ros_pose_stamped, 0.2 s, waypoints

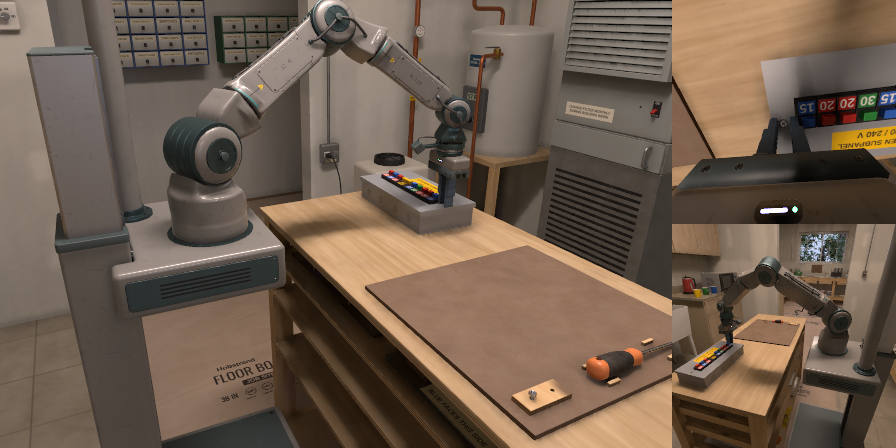R 655 40 78, 1 1 -100, 5 100 1, 17. Base. Camera -120 -970 521, 39 84 -38, 91 -42 0
pose: {position: {x: 0.6551, y: 0.0399, z: 0.0782}, orientation: {x: 0.025, y: 1.000, z: 0.005, w: 0.003}}
gripper: {position: 0.0170}
base: {forward: 0.0000, left: 0.0000, turn_left: 0.000}

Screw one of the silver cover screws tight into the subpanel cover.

pose: {position: {x: 0.6543, y: 0.0387, z: 0.0741}, orientation: {x: 0.023, y: 1.000, z: 0.005, w: 0.001}}
gripper: {position: 0.0243}
base: {forward: 0.0001, left: 0.0000, turn_left: 0.000}
